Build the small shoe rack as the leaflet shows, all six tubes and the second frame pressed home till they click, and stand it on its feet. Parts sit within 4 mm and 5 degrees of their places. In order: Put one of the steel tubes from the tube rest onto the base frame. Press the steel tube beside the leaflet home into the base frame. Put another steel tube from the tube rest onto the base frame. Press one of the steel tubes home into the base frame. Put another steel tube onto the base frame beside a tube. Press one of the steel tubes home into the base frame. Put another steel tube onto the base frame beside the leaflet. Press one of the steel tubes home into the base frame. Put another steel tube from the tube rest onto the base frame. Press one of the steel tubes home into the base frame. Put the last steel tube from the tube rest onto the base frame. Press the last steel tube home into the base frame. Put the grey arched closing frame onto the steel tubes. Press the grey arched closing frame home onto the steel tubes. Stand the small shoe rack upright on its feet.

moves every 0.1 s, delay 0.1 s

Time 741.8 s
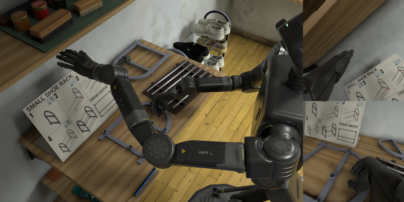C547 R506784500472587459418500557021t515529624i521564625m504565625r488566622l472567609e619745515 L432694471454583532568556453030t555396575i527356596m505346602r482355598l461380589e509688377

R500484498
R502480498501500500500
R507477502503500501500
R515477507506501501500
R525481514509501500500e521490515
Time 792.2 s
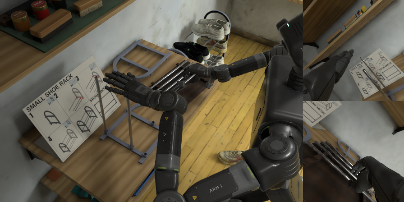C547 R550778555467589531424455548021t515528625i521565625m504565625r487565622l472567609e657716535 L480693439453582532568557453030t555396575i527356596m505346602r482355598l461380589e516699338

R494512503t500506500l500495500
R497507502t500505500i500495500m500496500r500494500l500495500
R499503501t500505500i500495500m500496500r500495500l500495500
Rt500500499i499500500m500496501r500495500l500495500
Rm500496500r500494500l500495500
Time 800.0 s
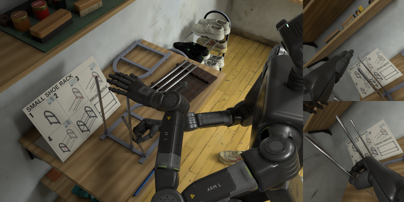C547 R487746431433526431426488566006t515536625i521558626m505557625r488555622l472555609e608756476 L483698442453582532568557453030t555396575i527356596m505346602r482355598l461380589e515701341

R508498507495500505500 L511513512
R508498507495500505500 L507515507
R507499507495500505500 L503516503
R507499507495500504500 L501514501
R507499507495500504500 L501511500
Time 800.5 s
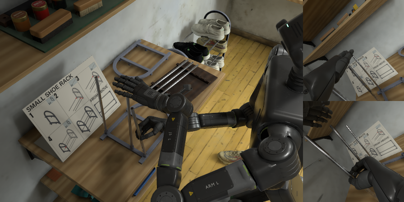C547 R491745435431515429428487568006t515536625i521558626m505557625r488555622l472555609e614757474 L486706446453582532568557454030t555396575i527356596m505346602r482355598l461380589e516706345

R508499507496500505500
R508500507496500505500
R508501507496500504500
R507501507496501504500
R506501506497500503500
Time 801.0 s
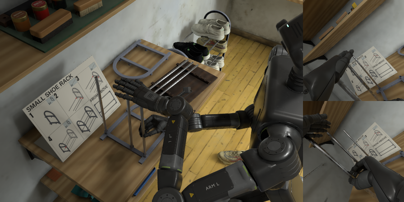C547 R494745438430505428428487569006t515536625i521558626m505557625r488555622l472555609e620758472 L486708446453582532568557454030t555396575i527356596m505346602r482355598l461380589e517708344

R504501504498500502500
hold
R501500501
hold
hold
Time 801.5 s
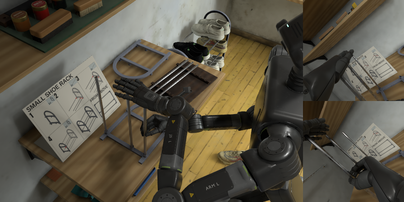C547 R495745439430501428429487569006t515536625i521558626m505557625r488555622l472555609e622758471 L486708446453582532568557454030t555396575i527356596m505346602r482355598l461380589e517708344

hold
Rt501516495m499499500
hold
L502499502
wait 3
R501501500 L500502501
R501502500500500499500 L500506501
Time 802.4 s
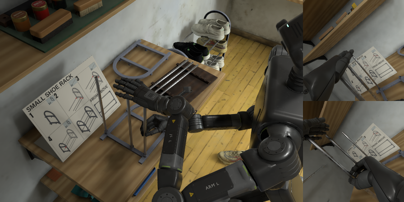C547 R495745439430501428429487569007t515536625i521558626m504558625r488555622l472555609e622758471 L487708446453582532568557454030t555396575i527356596m505346602r482355598l461380589e517708345

R500503500 L500510501499500500500
R500503500500500499500 L500512500
L500513500
R501500500 L501513500
L501511500e503504497
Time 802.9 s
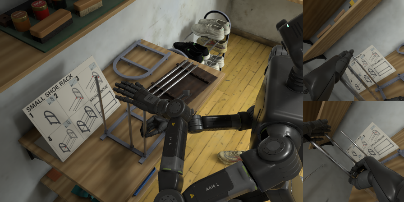C547 R495747439430502428429488569007t515536625i521558626m504558625r488555622l472555609e622758471 L486713446453583531568556453030t555396575i527356596m505346602r482355598l461380589e518710344

L501511500e502502497
L500513500
L500517501
L499519501
L498520501
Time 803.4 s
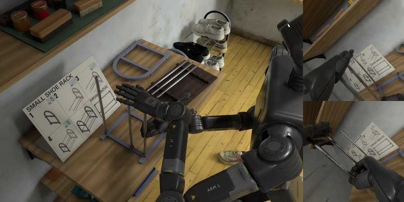C547 R496747439430502429429488569007t514536625i521558626m503558625r488556622l472555609e622758471 L487716446453583531568556453030t555396575i527356596m505346602r482355598l461380589e519711343

hold
hold
hold
R499500501
hold
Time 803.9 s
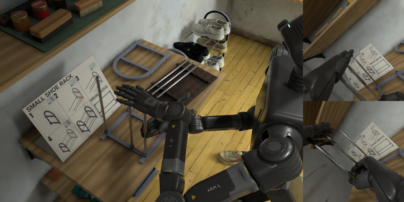C547 R496747439430503429429488569007t514536625i521558626m503558625r488556622l472555609e622758471 L487716446454584530569555452030t555396575i527356596m505346602r482355598l461380589e519711343

R499500501 Lm499501500
hold
Rt503515494m501497499r501495498
Lm500499500
hold
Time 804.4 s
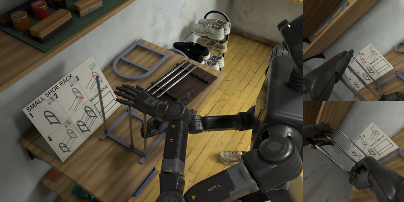C547 R496748439430502428429488569006t515537625i521558626m504558625r488555622l472555609e622758471 L487716446455584530569555452029t555396575i527356596m504347602r482355598l461380589e519711343

hold
R499500501t502515495i499489496m500498499r500496498 Lm501500500
Rt501507498i499495498m500499499r500498499 L498515502m501501501
Rt500499500i500501500m500501500r500501500 L499511502
Rl500501500 L499502502
Rt500499500i500501500m500502500r500502500l500502500 L499492502
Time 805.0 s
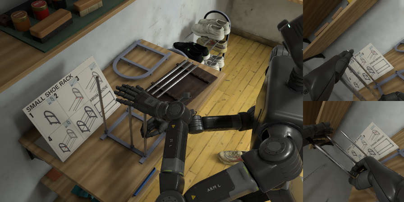C547 R495748439430502428429488569008t515535624i521559626m504558625r488556622l472555609e622758470 L487716446455584530569554452030t555396575i527356596m505346602r482355598l461380589e518711344

Rt500498500i500502500m500503500r500502500l500503500 L499482503
Rt500497500i500503500m500504500r500504500l500504500 L499473505
Rt500493500i500506500m500506500r500510500l500510500 L498473510
Rm500505500 L495478515
R502498502l500508500 L491485522e491489522
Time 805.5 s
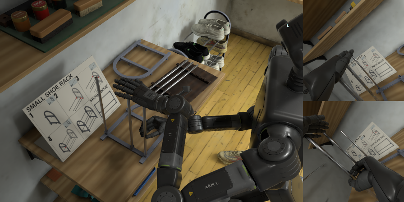C547 R495748439430502428429488569017t515531625i521563626m504563625r488561622l472561609e622758471 L486707448453583531568556453030t555396575i527356596m505346602r482355598l461380589e516707347

R504497503t500501500i500499500m499500500r500500499l500502500 L488490527
R508498507t500501500i500499500m500499500r500498500 L487492530
R512499512 L487493530
R518498518501501500500 L487493531
R522496523503503499500 L487494531
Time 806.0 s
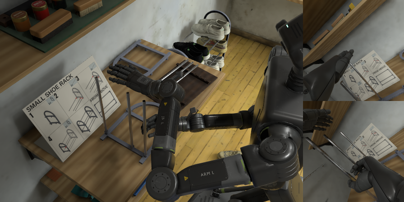C547 R498747442430502428429488569022t515528625i521565626m504565625r488565622l472567609e625758473 L479702461453583531568556453030t555396575i527356596m505346602r482355598l461380589e512703360

R525493528506507499500 L487493531
R525491531508509499500 L487494530
R525489533511512498500 L487493530e500489528
R524488534512513497500 L487494529e501488528
R522489535513513497500 L486493529e502488528
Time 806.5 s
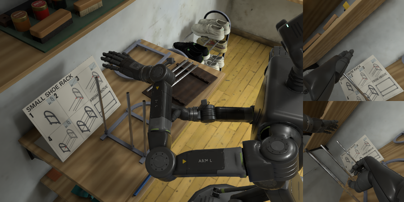C547 R510744459420514441439480577021t515528625i521565626m504565625r488565622l472567609e641756476 L471699478453583531568556453030t555396575i527356596m505346602r482355598l461380589e512698378

R522491537513512496500 L486494530
R520495538513510495500e519494515 L486494530
R519499539514508493500e517492528 L486494530
R517504542515505491500 L486493529
R516508543514503489500 L487494529500500500500e508481529
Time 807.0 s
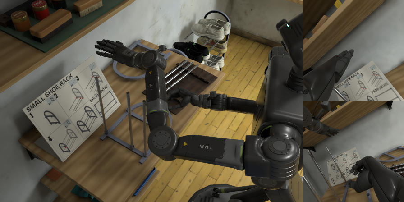C547 R520742477414531460451467580021t515528625i521565626m504565625r488565622l472567609e649753482 L464697492453583531568556453030t555396575i527356596m505346602r482355598l461380589e514693391

R515510543514502488500 L489494525e506475525
R514510543515502487500 L490494521e506475522
R514510543515502487500 L492496514e506483515
R514509542515502487500 L495496508e505490510
R515510542515502487500 Le502495505
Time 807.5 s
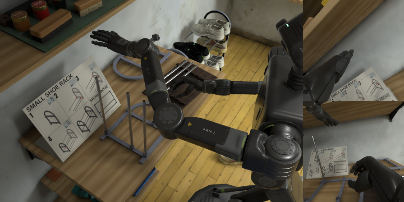C547 R527748501422557475446458573021t515528625i521565626m504565625r488565622l472567609e655742508 L458695505454583530569555453030t555396575i527356596m505346602r482355598l461380589e517683403

R515511542515503488500
R515511543515502488500
R514511542515502487500
R514510543515502487500e502467529 L500499499
R514511542514502487500e501469525
